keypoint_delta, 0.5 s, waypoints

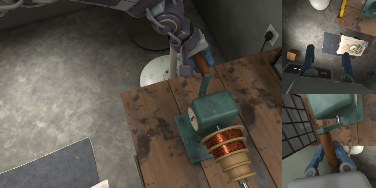R 114 515 350, 50 86 -9, -85 47 -23, 18. L -206 282 500, 0 100 0, 27 0 -96, 72. Camera 759, -7 88 46, 100 8 0

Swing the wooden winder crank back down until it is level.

R502501501504496500497501498 L500500500
